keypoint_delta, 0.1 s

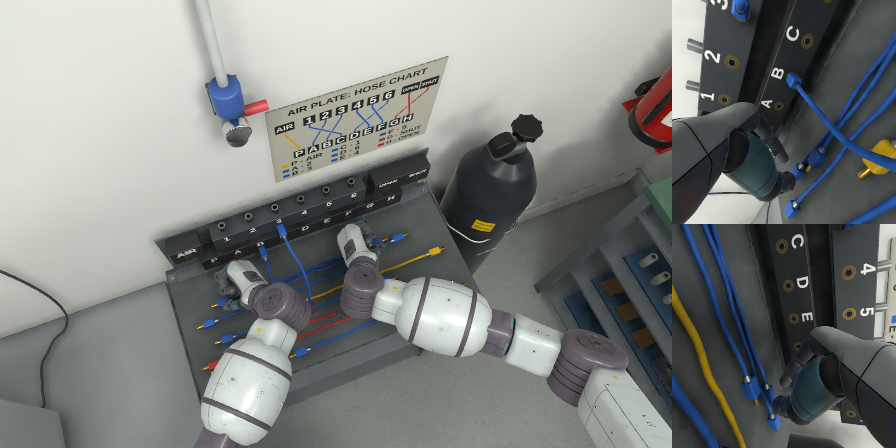R 124 1259 508, 56 71 43, -57 -5 82, 7, tips 22 39 153, 24 78 154, 9 54 93. L -226 1258 362, -56 81 -17, 36 5 -93, 6, tips 22 -39 153, 23 -77 155, 9 -54 93. Base. Camera 2059, 2 92 40, 100 -2 0

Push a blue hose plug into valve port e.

R501498505492509494499510488t500500499i500499500m500500500 L500505499502499496499499505t500500500i500500500m500500500 B500500500
